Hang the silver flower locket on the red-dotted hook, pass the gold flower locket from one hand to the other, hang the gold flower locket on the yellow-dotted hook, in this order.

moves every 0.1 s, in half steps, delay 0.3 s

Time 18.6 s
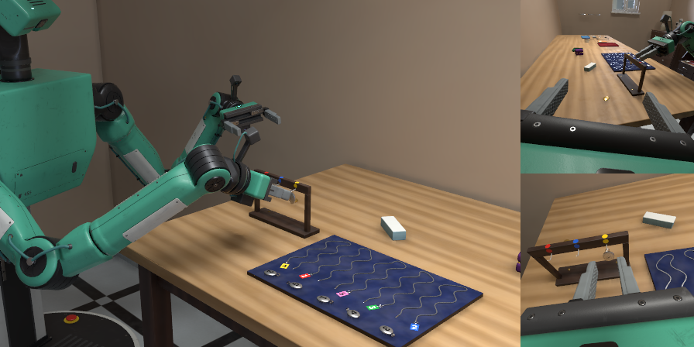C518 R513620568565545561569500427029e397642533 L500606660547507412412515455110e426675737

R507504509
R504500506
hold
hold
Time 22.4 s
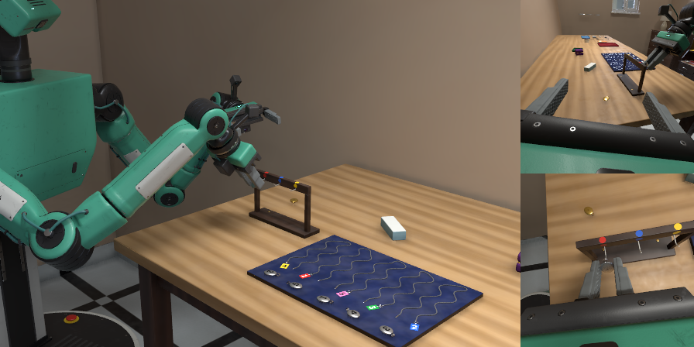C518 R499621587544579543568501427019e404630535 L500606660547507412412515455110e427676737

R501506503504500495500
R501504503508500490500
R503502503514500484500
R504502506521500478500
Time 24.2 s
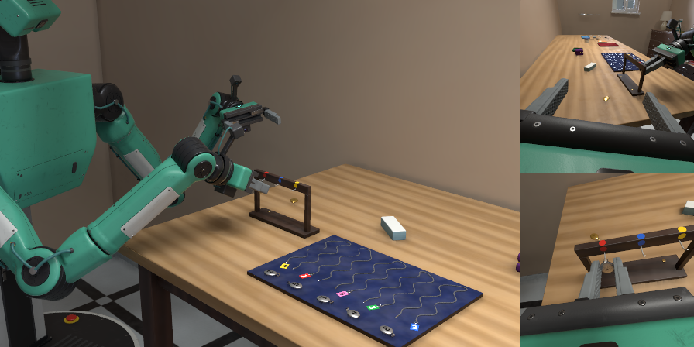C518 R502625590563550560569500427019e394649536 L500606660547507412412515455110e427676737

R494496498 L501498496500498500494
R491492495 L511498489501492503500
R486486486500500500503e497500497 L523500479504486508494
R476476478 L536500466506478513500
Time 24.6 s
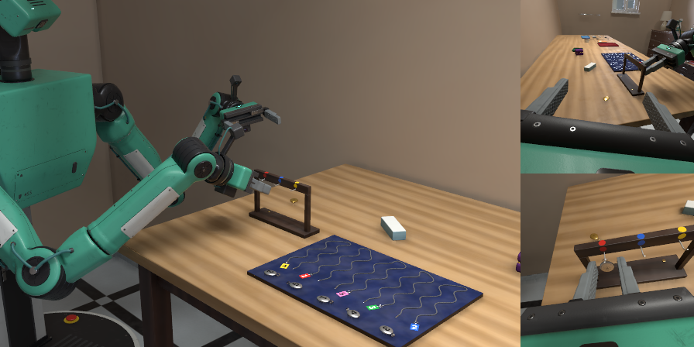C518 R502625590562550560569500427029e394649536 L500606660547507412412515455110e427676737

R464464470500500500504 L542502456506472517493
R455450460497500501500 L540500451508468518500
R450442456 L531498450508468518494e565484439
R450438456499500502500 L523498451508468518500e564486426
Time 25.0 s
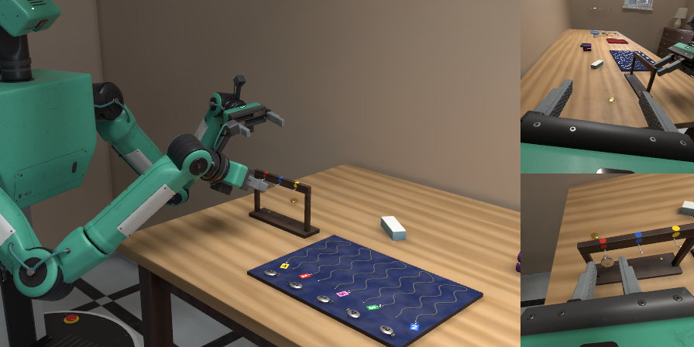C518 R500622588562551560569500427032e393649535 L506606655555512417417511446098e432674735

R456446462499500502500 L513500449508466520493e559482422
R469460474497500501500 L501500451508466518500e555480420
R482478485497500501503 L493500457508468518494e550478423
R491490495 L489500460506468517500e554462441
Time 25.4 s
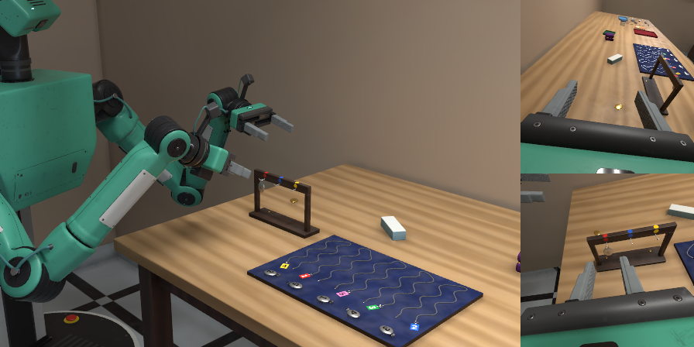C518 R490610579562552559569500427036e390644527 L514607644570525433431503428085e446670723

L489500460506468517493e565436475
L493502461508468520500e577408501
L501502464508468520495e575396498
L506502462508468518500e563408474
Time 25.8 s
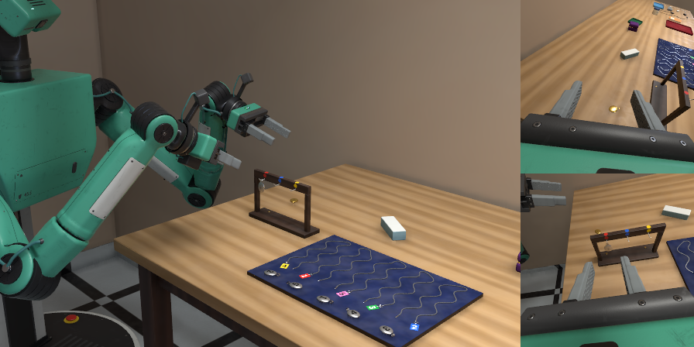C518 R486605575562553558568500427039e390641523 L514607634580539454451499413072e458664707

L509508465507472515496e544434463
L511520470503480514500e526458471
L512538479503486510496e512476496
L512556490e504484525
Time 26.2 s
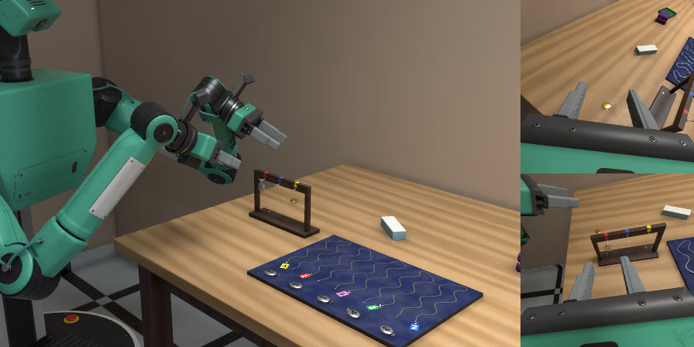C518 R486605575562553558568500427039e389641523 L514609626582552478474499403060e473644705

L512564496e500486547
L513566499e500484547
L511554498e501484537
L507540498499500502500e502488524
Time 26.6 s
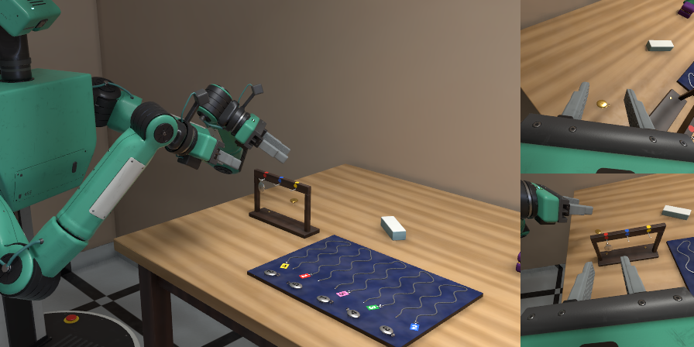C518 R486605575562553558568500427039e390641523 L517615621581558489486500401052e477636704

L502520501499500502497e500494511
L498504499500500500497e500498504
hold
hold
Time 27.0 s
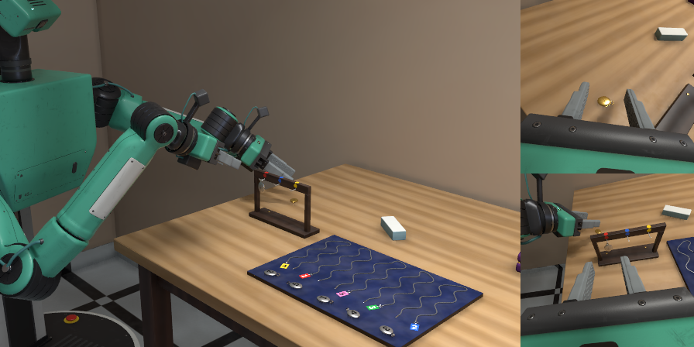C518 R486605575562553558568500427039e390641523 L520629620580559489486500401052e477633712

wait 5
L496496500
hold
L498496499
hold
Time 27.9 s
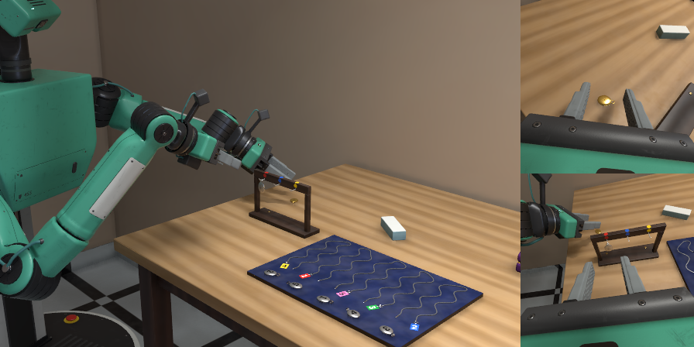C518 R486605575562553558568500427039e390641523 L520631620580559489486500401049e477633713

hold
L501504498500502500497
L503514497498502499495e501492509
L506526496498502499500e503484514
L508530495e503484514
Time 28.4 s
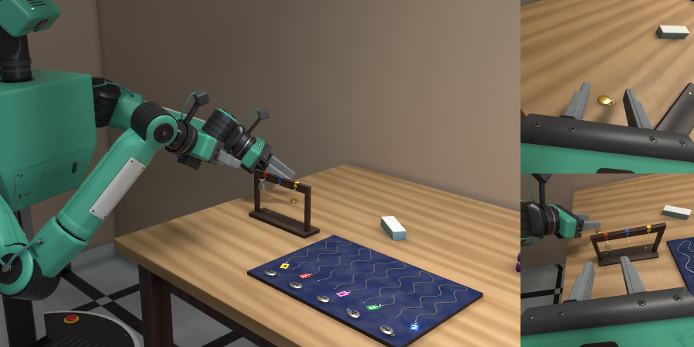C518 R486605575562553558568500427039e390641523 L520630620580559489486500401049e477632713

L508530495500502500500e500494506
L506526496
L501522498500502500500
L498516499
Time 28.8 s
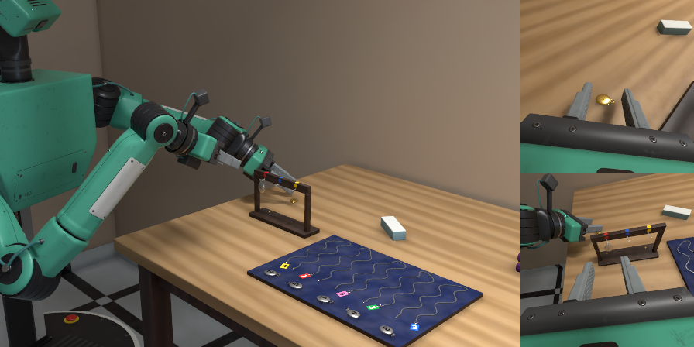C518 R486605575562553558568500427039e390641523 L521635619580559487484500401044e478630715

L497510501
L498506499
hold
hold
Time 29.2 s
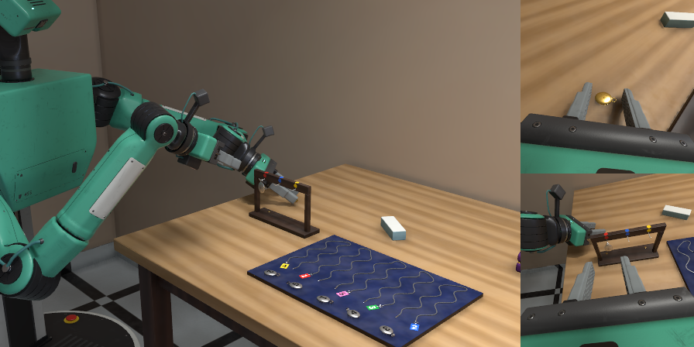C518 R486605575562553558568500427039e390641523 L523641619580559486483500401044e477631716

L498498499500500500484
hold
hold
hold
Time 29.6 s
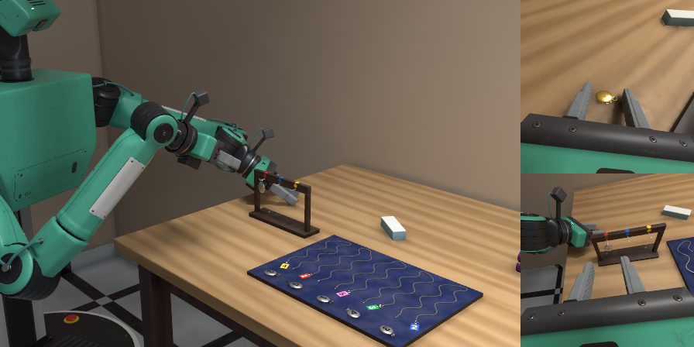C518 R486605575562553558568500427039e390641523 L523642619580559486483500401044e477632717

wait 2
R496496492504500500500 L498492499
R494496483507500498500 L496484499
R490496471511498498500 L494462500
R486492463515498499500 L493440502e515462493
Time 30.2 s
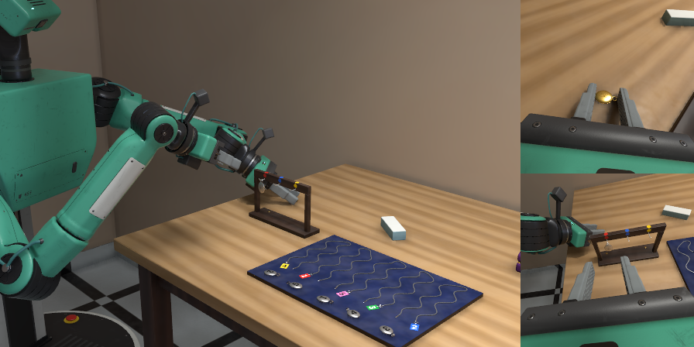C518 R486605575562553558569500427039e390641523 L523642619580559486483500401032e477632716

R484492458518498498500 L491420501e523436496
R485492454520498499497 L489406500e525420496
R486492452520496499500 L488404498499500502500e521426489
R483492453518496496500 L486408493494500504500e517428489
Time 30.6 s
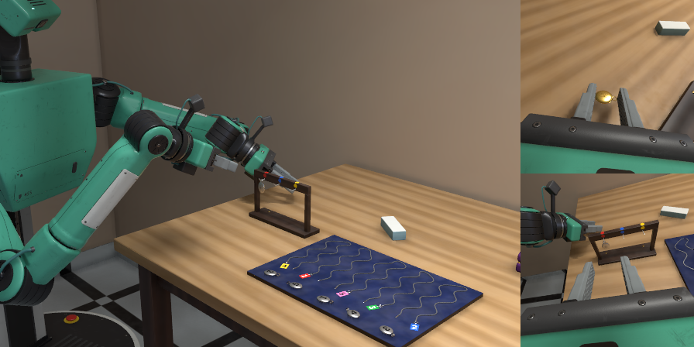C518 R484604568562547564569507428039e386643522 L522632619580559486483500401032e479627716

R485494454518498496500 L480430473486502510500e513450477
R485492454520498499500 L472448453479502518500e510482461
R486492452520498499500 L466470430470502523500e509504448
R484492451520498499500 L461482415462502527500
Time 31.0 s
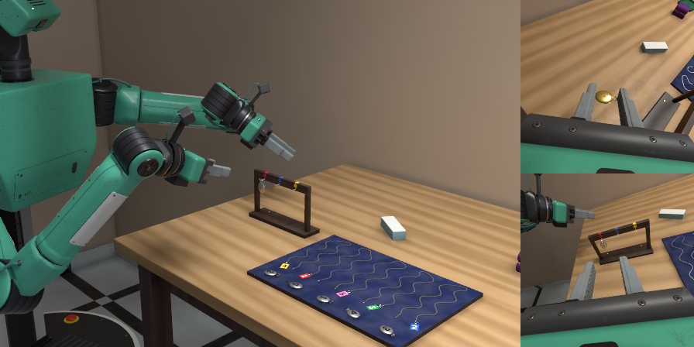C518 R481603558561537571571515431036e382647520 L520615618579559485483498401032e483610714

R483494453520496499500e495510502 L461488411460502528500
R485492454518496498500 L461488411459504530500
R487490455518498498500 L461488411459504530500
R485490454520498499500 L460486413460502528500
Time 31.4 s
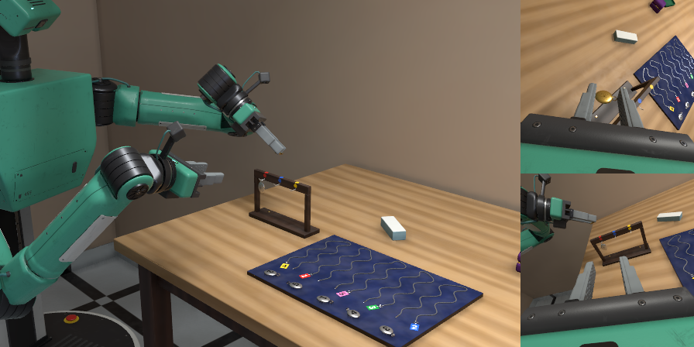C518 R478601546560524577572526436036e378650520 L512607601566568468485469406032e485609704

R483492453520496497500 L458484412460502528500
R485492454518498496500 L459484410460504528500
R488492457518498498500 L461484411459504530500
R491492467517498500500 L462482413459502530500
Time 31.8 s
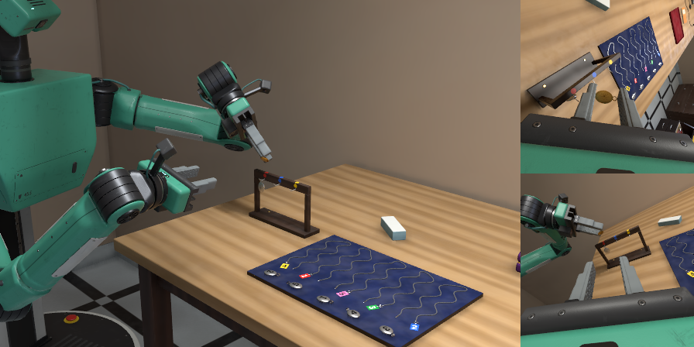C518 R475599536558511581574534442036e377651519 L503604581550567445494440420032e485616691

R502492490513498499500 L462482418462502528500
R514494514509498499500 L463482422463502525500
R527494536e528500523 L468484432466502522500
R531496548 L474486443471502519500
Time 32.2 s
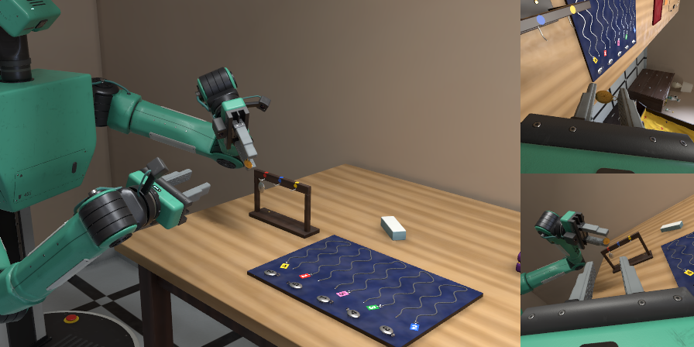C518 R473598527557499582575541448036e376651519 L495601561534557425509419442032e481624677

R525496541 L480490461480502514500
R516496527 L488492476486500508500
R507496515 L493494489
hold
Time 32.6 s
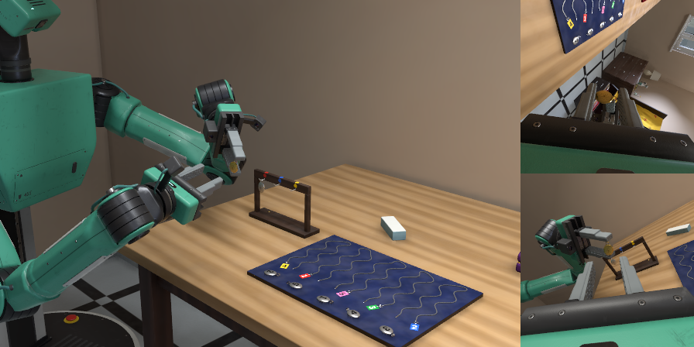C518 R479598534556497583576542450036e380652523 L489597546524543413523411462032e476632667

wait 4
R499498504 L499498504
hold
hold
R499498502
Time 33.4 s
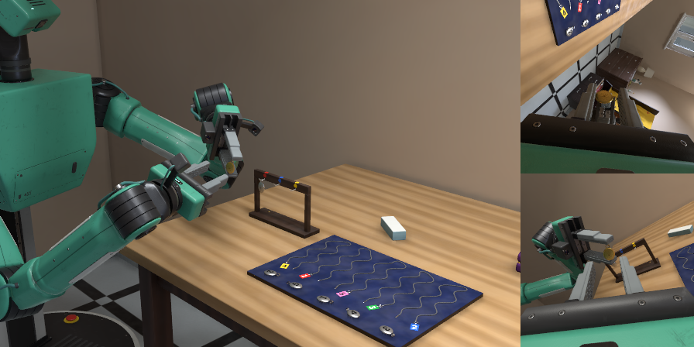C518 R481597537556497583576542450036e381652524 L488597544523540411525410465032e474634664

hold
R499498502500500500496
R504498508
R508498514500502500493
R513498522498502499500
R517498528
R519496529
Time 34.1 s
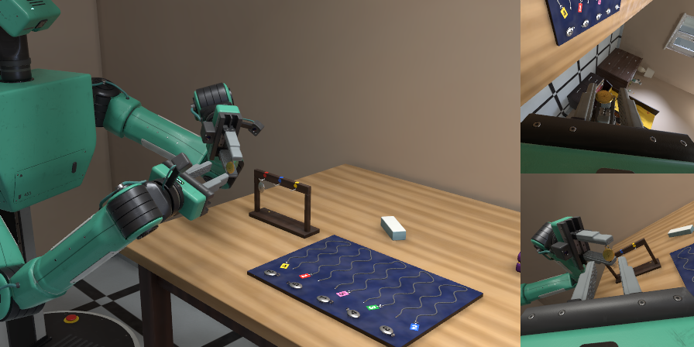C518 R481597538556497583576542450029e382652525 L488597544523540411525410465032e474634664

R517496523
R512498519
R509498516
R506498513
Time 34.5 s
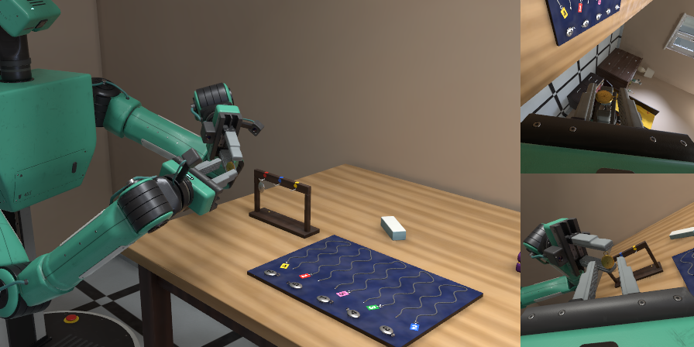C518 R486597543557497582576541449029e384652527 L488597544523540411525410465032e474634664

R505498510
hold
hold
R497498501500502500486
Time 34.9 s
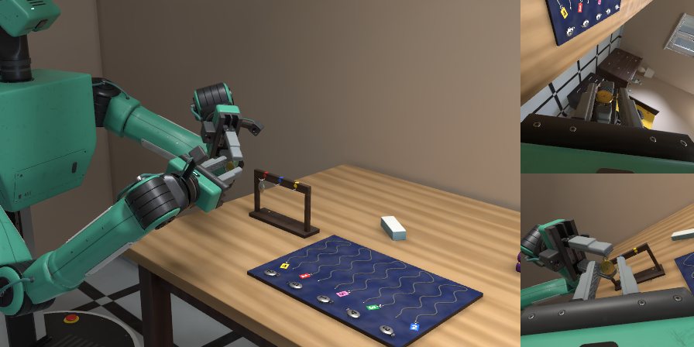C518 R488597546557498582576541449029e386652528 L488597544523540411525410465032e474634664

hold
hold
hold
hold
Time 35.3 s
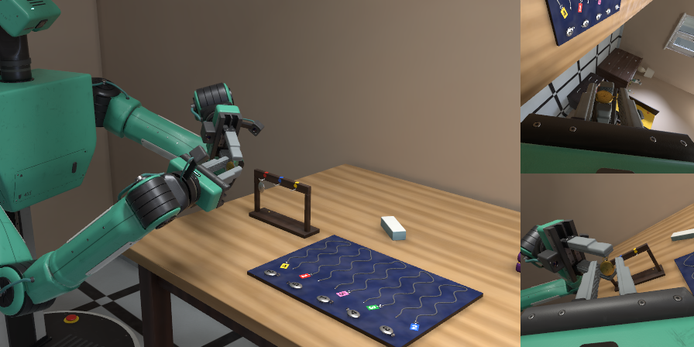C518 R488597546558497582575541448019e386652529 L488597544523540411525410465032e474634664

hold
L499498502499500502516
hold
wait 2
R496498499 L498496506
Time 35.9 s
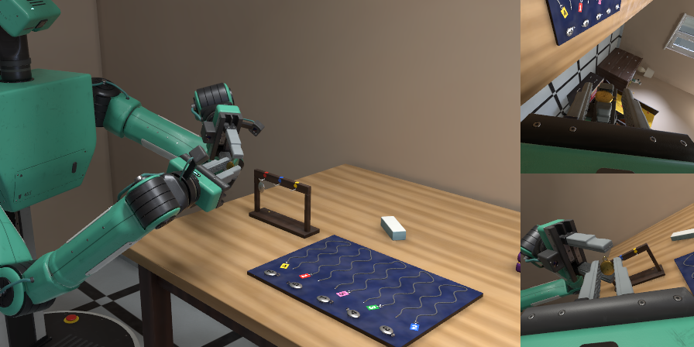C518 R488597546558497582575541448019e385652529 L488597544523540411526410465044e474634664

R490498492 L495494513
R485498484498500499500e497500497 L492488527
R478498473 L488480543
R485502477493500502500 L484472556
R498506493486500503500 L477466566
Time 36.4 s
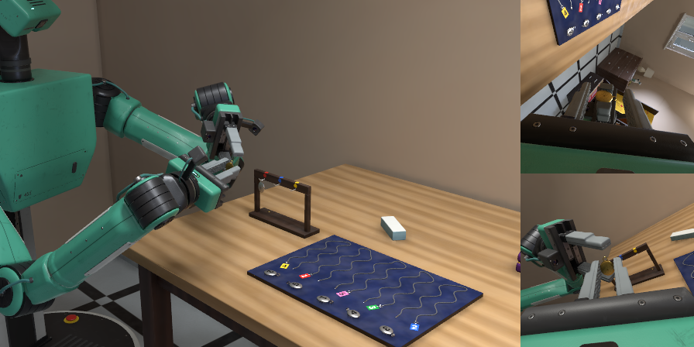C518 R487597545558497582575541448019e385652528 L487596545523540411526410466048e475634665

R514510514478502502500 L475464572e516488544
R531516531471504504500 L472464571
R538516540466504506500 L470462570
R542518543464504506500 L467462567
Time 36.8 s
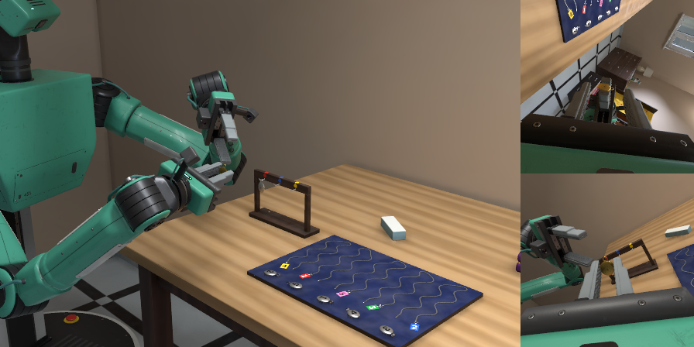C518 R485598541558503582575539446019e384651525 L484591557523540411526410466048e477634672

R542518541464504506500 L467464565
R540516541464504506500 L469468561
R540516541464504506500e534464513 L473472550
R540516541466504505500 L480480535
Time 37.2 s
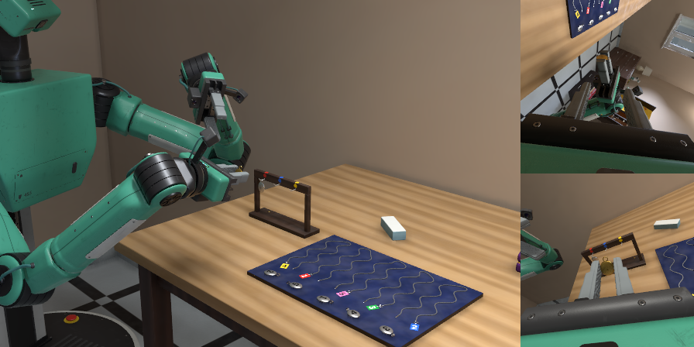C518 R493602549559525577572527436019e388644524 L478583572523540411526410466048e479631680

R539518538468504505500 L488488521
R538522535473504505500
R533526532482504502500 L497496501
R529532530491502501500
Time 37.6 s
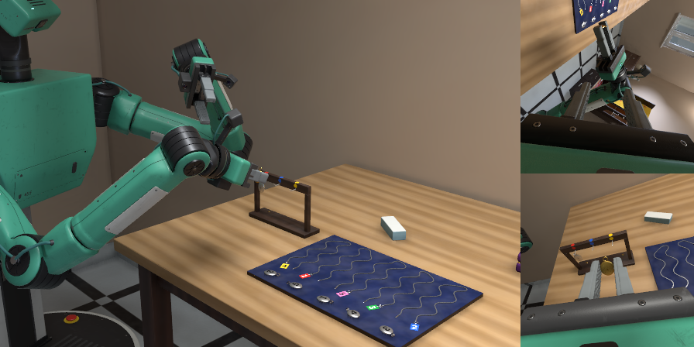C518 R501606557559544567570513430019e395636525 L473578583523540411526410466048e481628685

R526532529
R525534524
R520528520
R512518515
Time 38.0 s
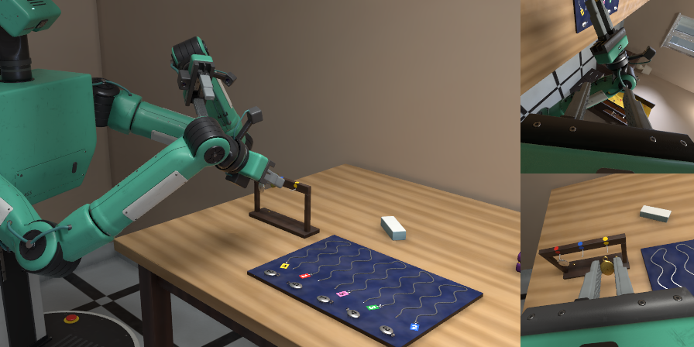C518 R511613565559557557568502427019e400632529 L472577584523540411526410465048e481627686

R505508508
R501504503
hold
hold
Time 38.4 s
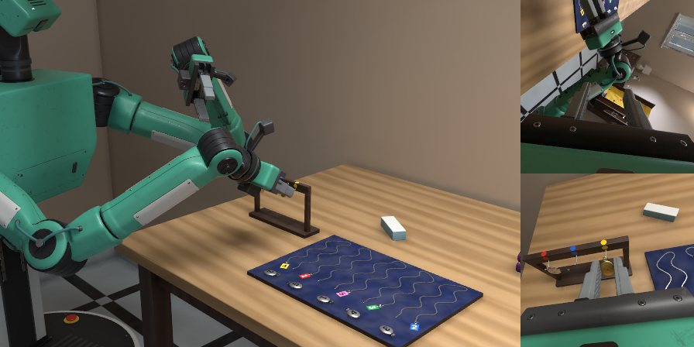C518 R516619570559557557568502427019e402633533 L472577584523540411526410465048e481627686

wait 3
R496496499 L496498499
hold
L496498499
hold
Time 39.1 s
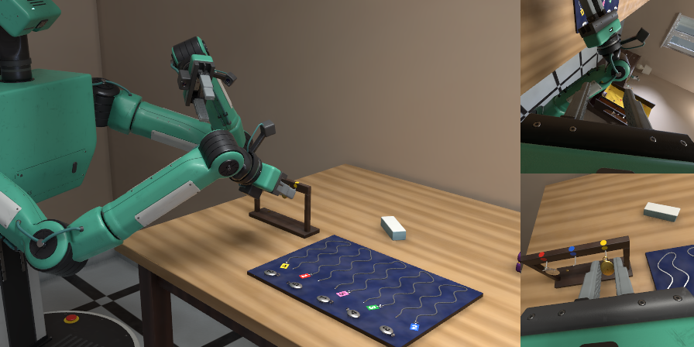C518 R516620570559557557568502427019e402633533 L472577584523540411526410465048e481627686

hold
R497500501
R499502502498500499500
R501506503498498499500
R501508503
R501506503
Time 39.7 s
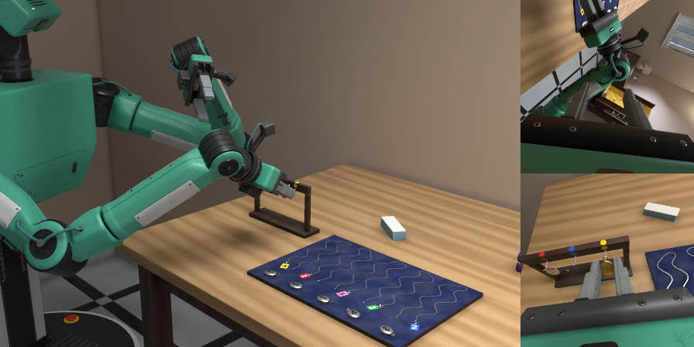C518 R516620570559557557568502427019e402633533 L472577584523540411526410465048e481627685

R501504503
R500504504501500496500
R500504504504500495500
R501504503507500492500
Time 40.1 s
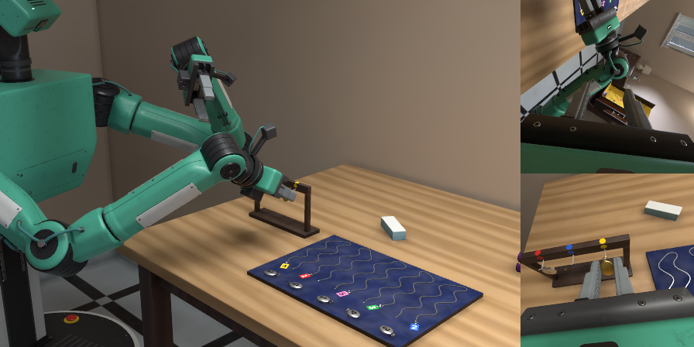C518 R517622571559557557569502427019e402633534 L472577584523540411526410465048e481627685

R503502503511500487500
R502500505514500484500
R504500506517500483500e490538522
R503500503514500484500
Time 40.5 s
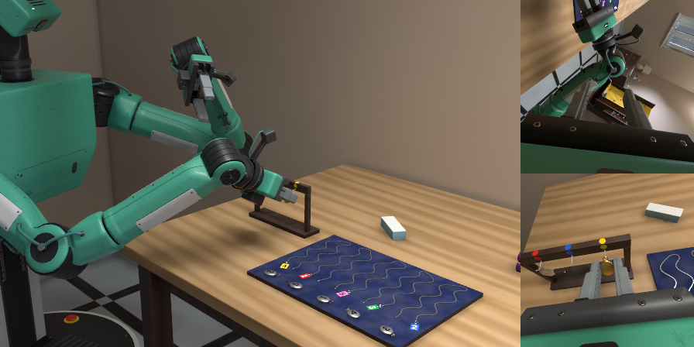C518 R517623571561554558569501427019e401636534 L472577584523540411526410465048e481627685

R501498503511500489500
hold
R499498502501500498500
hold
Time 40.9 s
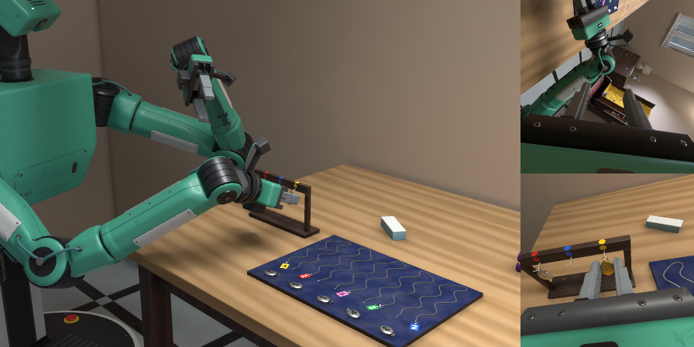C518 R519624572566539564569501428019e399644538 L472577584523540411526410465048e481627686

hold
R497498501500500500510
hold
hold
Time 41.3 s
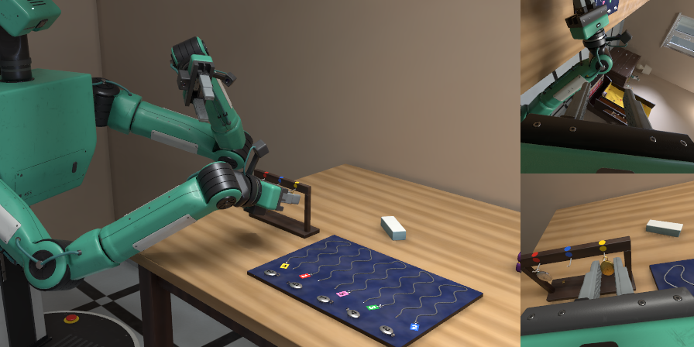C518 R519624573567536565569501428019e398645538 L472577584523540411526410465048e481627686

hold
R496498499
R493496495
R488492491500500500503
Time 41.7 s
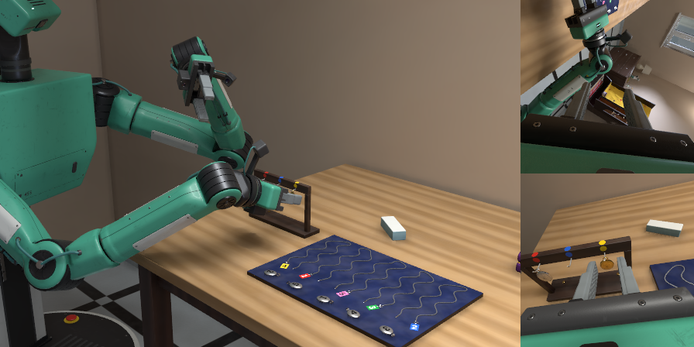C518 R519624573567536565569501428029e398645538 L472577584523540411526410465048e481627686

R478482483497500501500
R469472474497500503504
R460458464493500506500
R454446462489500511500
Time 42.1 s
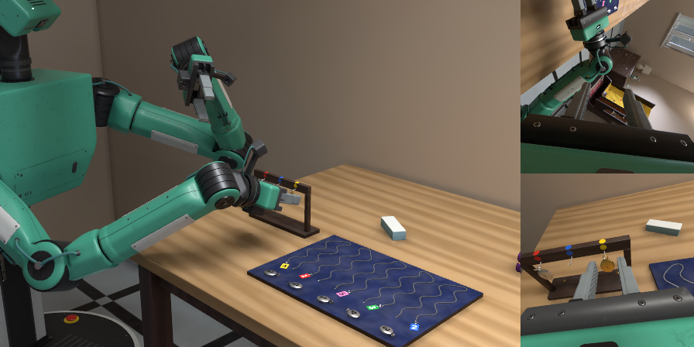C518 R518623572567536565569501428032e398645537 L472577584523540411526410465048e481627686

R451438458487500512500
R453440459487500512500e499454463
R464454470490500509500
R477468483493500506503
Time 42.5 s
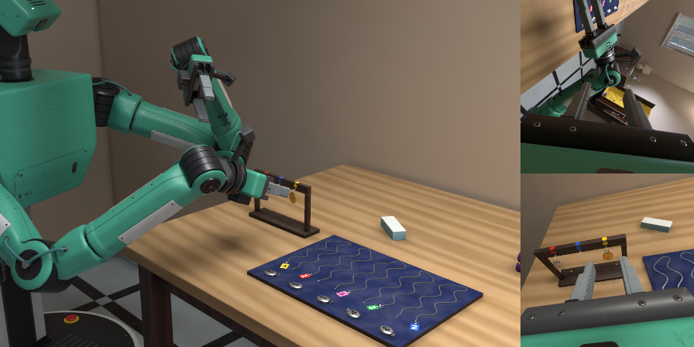C518 R510615565565543562569501427036e395640530 L472577584523540411526410465048e481627686

R486484491
R494494498497500501500
hold
hold
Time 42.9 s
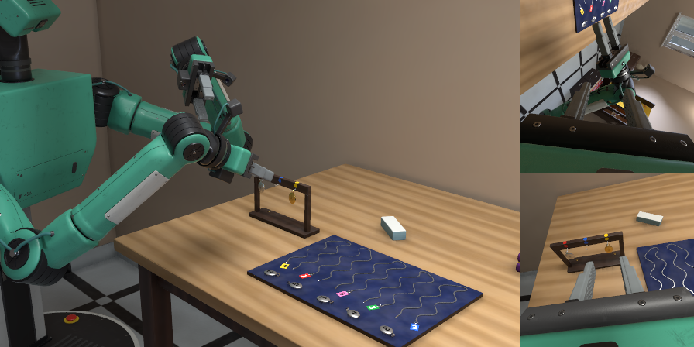C518 R502605558562552558568500427039e394633523 L472577584523540411526410465048e481627686

hold
hold
hold
hold
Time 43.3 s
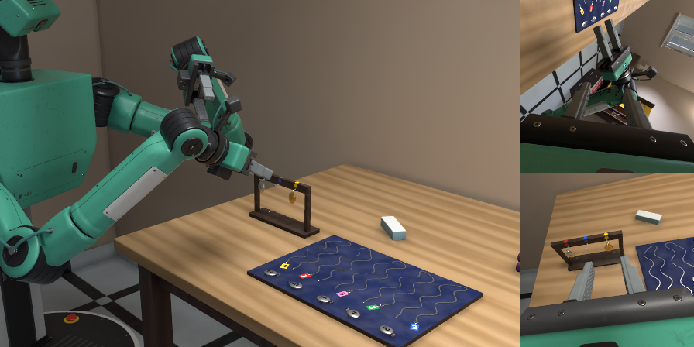C518 R502605557562553558568500427039e394632522 L472577584523540411526410465048e481627685

hold
hold
hold
hold
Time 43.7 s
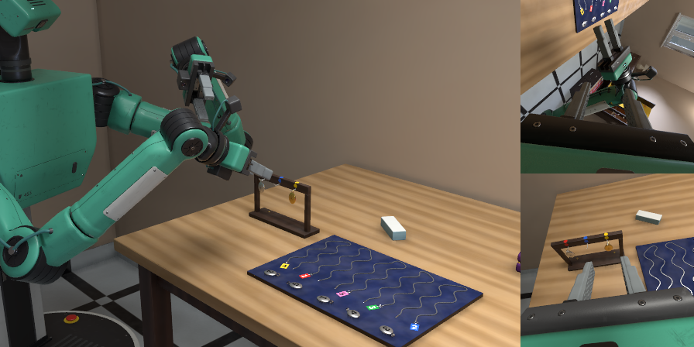C518 R502605557562553558568500427039e394632522 L472577584523540411526410465048e481627685

hold
hold
